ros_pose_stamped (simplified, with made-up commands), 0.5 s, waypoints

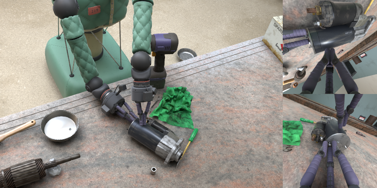R 755 -120 491, 94 32 -10, 28 -58 76, 15. L 816 -118 546, 57 -19 -80, 51 85 16, 2. Camera 1490 -629 1648, -54 39 -74, 48 87 11
right_pose: {position: {x: 0.7554, y: -0.1195, z: 0.4908}, orientation: {x: 0.609, y: 0.421, z: 0.648, w: 0.181}}
right_gripper: {position: 0.0149}
left_pose: {position: {x: 0.8157, y: -0.1180, z: 0.5464}, orientation: {x: 0.278, y: 0.906, z: -0.007, w: 0.319}}
left_gripper: {position: 0.0019}

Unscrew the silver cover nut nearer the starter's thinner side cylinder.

right_pose: {position: {x: 0.7568, y: -0.1189, z: 0.4906}, orientation: {x: 0.666, y: 0.323, z: 0.668, w: 0.077}}
right_gripper: {position: 0.0000}
left_pose: {position: {x: 0.8133, y: -0.1175, z: 0.5381}, orientation: {x: 0.279, y: 0.907, z: -0.006, w: 0.315}}
left_gripper: {position: 0.0000}
